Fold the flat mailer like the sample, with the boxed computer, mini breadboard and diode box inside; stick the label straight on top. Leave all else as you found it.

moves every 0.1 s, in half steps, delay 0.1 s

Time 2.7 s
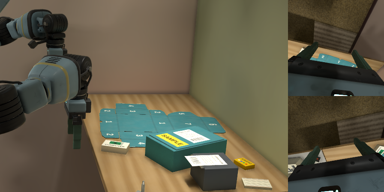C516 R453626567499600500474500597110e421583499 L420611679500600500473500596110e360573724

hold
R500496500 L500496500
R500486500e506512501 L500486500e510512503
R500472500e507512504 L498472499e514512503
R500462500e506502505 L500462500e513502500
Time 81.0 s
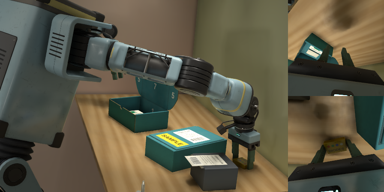C516 R593661622509599505452500588066e537574571 L476628772522597487550500587037e388568772

hold
R500500500500500500497
hold
R500494500
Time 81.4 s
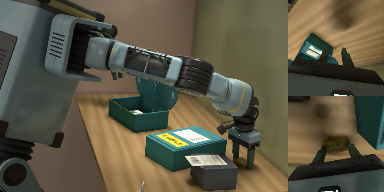C516 R593661622509599505452500588061e537574571 L476628772522597487550500587037e388568772

R502458501
R501420503
R495400504
R488406509e496460479
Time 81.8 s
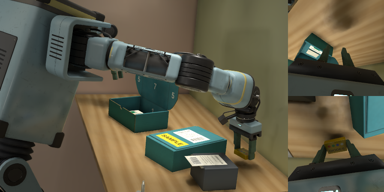C516 R593649622509599505452500588061e537570568 L477627772522597487550500587037e388568772

R469428528
R447456545499498502500
R428478561
R417492571
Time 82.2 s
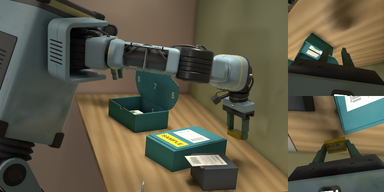C516 R583635631509600504451500587061e537564565 L476628772522597487550500587037e388568772

R412498575e507494523
R411500573502500501500e508492529
R411498573e509494536
R411500573e511498544
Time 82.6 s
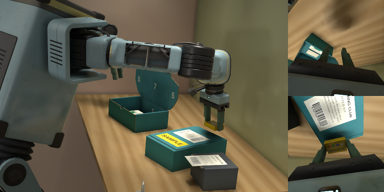C516 R566635644509599505451500587061e538563570 L476627772522597487550500587037e388568772

R413498574e512498554
R411500573e510500560
R412494575e508498568
R412500575500498500500e506500574
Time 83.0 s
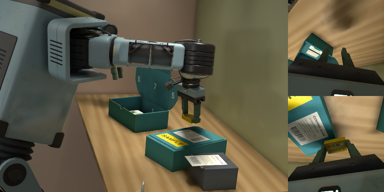C516 R547634660509599505451500587061e540562581 L477627772522597487550500587037e388568772

R415502575e502502581
R417500578e497502585
R424500583e491504593
R431504587e486508597
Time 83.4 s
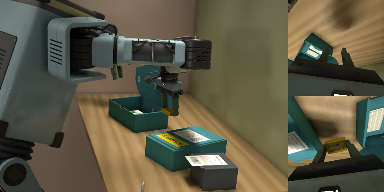C516 R529635677509599505451501587061e541562599 L476627772522597487550500587037e388568772

R438504594502498501500e478508601
R443506598e470510603
R444504600e462510601
R447506594e456512595
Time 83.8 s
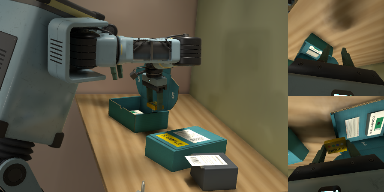C516 R514636700509600505450500587061e534565626 L476627772522597487550500587037e388568772

R460506574e461510572
R474504550
R488502523
R496500507
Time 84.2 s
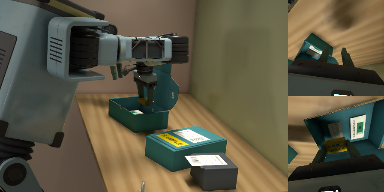C516 R508637712509600505450500587061e527567638 L476628772522597487550500587037e388568772

hold
hold
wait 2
R501500498
hold
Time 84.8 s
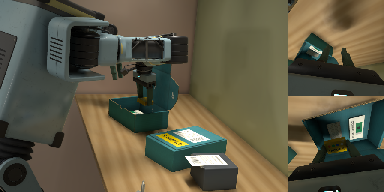C516 R508637712509599505450500587061e527567637 L476628772522597487550500587037e388568772

hold
hold
R498520499
R497544498
R496574495
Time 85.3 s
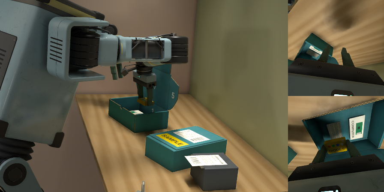C516 R508640711509599505450500587061e527569637 L476627772522597487550500587037e388568772

R494590494e490546505
R495578497e489538507
R497548501500500500517
R498522499
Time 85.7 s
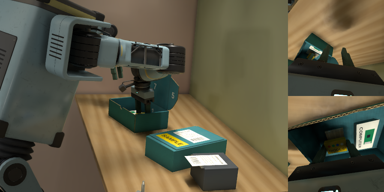C516 R507656711509600505450500587061e525577639 L476628772522597487550500587037e388568772

hold
hold
R500496500 L500500500500500500497
R502478501 L503500499498502499500
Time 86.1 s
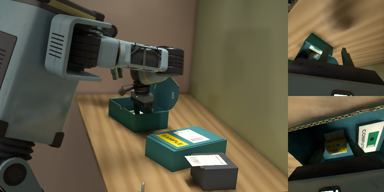C516 R507658710509600505450500587078e525578639 L476627772522597487550500587035e388568772

R502456501500498500500 L506498501497504498500
R500434500500492500500 L511496502496508495500
R500424500501486498500 L512496500494510494500
R499426502503476499500e513454489 L513496501494510494500
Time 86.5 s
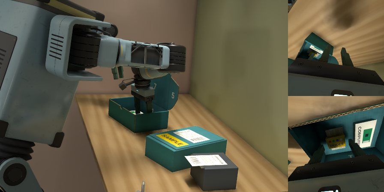C516 R507647710509599505447500585078e527571637 L478627772524596483554501584034e389569772

R501440498502466501500e513460487 L513496501494512494500
R506450494503462499500 L513496501494512494500
R511458486503462499500 L515494502494512494500
R517470473503464499500 L513496501494510494500
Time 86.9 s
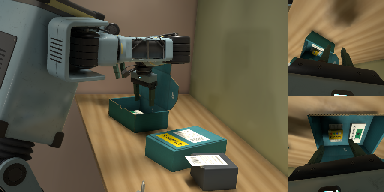C516 R507634710507599510427499569078e530564633 L481626773526594477561503579034e391570771

R522478464502464501500 L513496501494510494500
R527482460503462499500 L513496501494512494500
R529484457503462499500 L513496501492512493500
R528488454501462498500 L512496503492512493500
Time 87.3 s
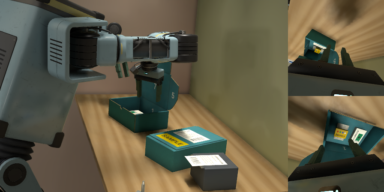C516 R512630703505599513413497549078e534563624 L483625773528592471567503574034e394571771

R528488454501464498500e518488443 L512496503494512494500
R530486455503464499500e516488442 L513496501494510494500
R530486455502462501500 L513496501494510494500
R530486458502462501500 L513496501494512494500
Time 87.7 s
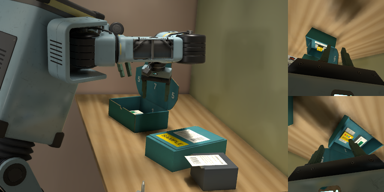C516 R518627693501599516403497523078e539561611 L486624773529589464573504568034e397573770

R532486463503462499497 L513496501495512492500
R535486472503462499500 L512498503494510494500
R538486483501464498500 L512496503494512494500
R543484495501464498497 L514494504494512494500
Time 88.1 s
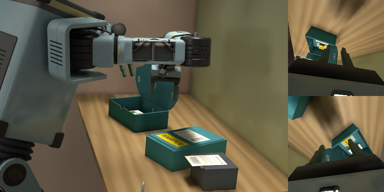C516 R525624685496598518400497495075e540560600 L489624774530586458579503562034e401574769

R543484503503462499500 L513496501494510494500
R548484510503462499497 L512496503494510494500
R548484513503464499500e499494513 L511496502494512494500
R543486514501468498497 L511496502494510494500
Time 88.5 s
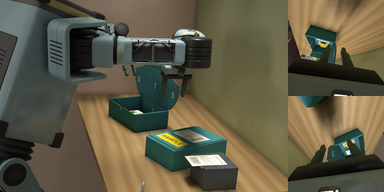C516 R536620686491598518407498464069e540560600 L492623774530582451584502554034e408575766

R535488512501474498500 L507498500
R519494507500484500497 L503500499498502499500
hold
R500500500500500500497
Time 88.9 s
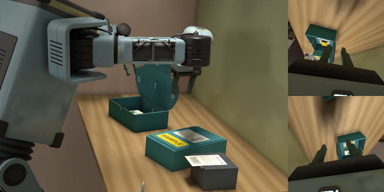C516 R542618688488598517414498450063e540560602 L493622774529580448586501550034e410575765

hold
R500500500500500500497
hold
R500500500500500500497 L499500502
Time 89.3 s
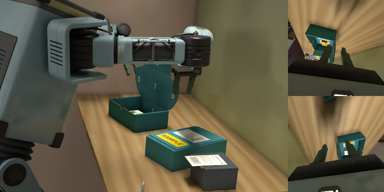C516 R542618688488598517414498450057e540560602 L493622774529580448586501550034e410575765

hold
R500500500500500500497
hold
R500500500500500500497
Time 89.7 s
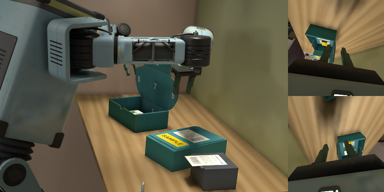C516 R542618688488598517414498450051e540560602 L493622775529580448586501550034e410575765

hold
R500500500500500500497
hold
R500500500500500500497
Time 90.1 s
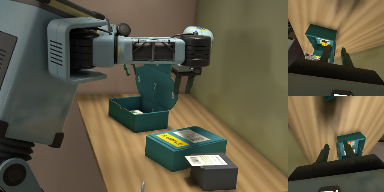C516 R542618688488598517414498450045e540560602 L493622775529580448586501550034e410575765

hold
R500500500500500500497
hold
R494500506500500500495 L502500492
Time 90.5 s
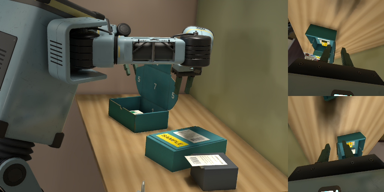C516 R542618688488598517414498450039e540560602 L493622775529580448586501550034e410575765

R484500523500502500500 L513500475499500502500
R475500537499502502490 L520500463499500502490
R476500539 L522500460e507496497
R480500532500500500487 L518500466500500500478
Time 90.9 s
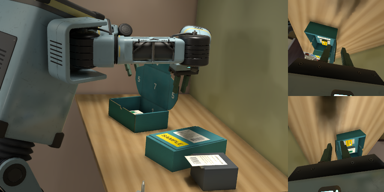C516 R538618693488598517413497450024e539560608 L496622769529580447586502550025e411575765

R488498521 L512498479
R494502510 L506502490
hold
hold
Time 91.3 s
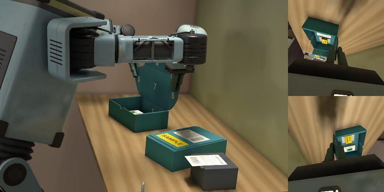C516 R536618697488598517413498450011e539560611 L498622765529580447586502550011e412575764

R500500500500500500489 L500500500500500500489
hold
R500500500500502500500
R495498497500514500500 L495500497500486500500
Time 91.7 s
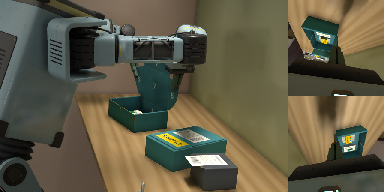C516 R536618697488598517413498450002e539560611 L499622765529580447586502550002e412575764

R490498494500528500500 L488500493500470500500
R485498493500536500500e503488488 L485500491500462500500
R484498495500540500500 L486500489500462500500
R485498498500540500500 L486500489500462500500
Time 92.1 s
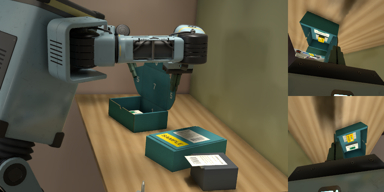C516 R534618696491598518406498466002e539559609 L497622764538580454576501565002e402576768

R485498498500540500500 L487500487500460500500e450490514
R485498498500540500500 L489500487500460500500e454484510
R484500500501540498500 L490500485500460500500
R486500501501540498500 L490502485502460501500
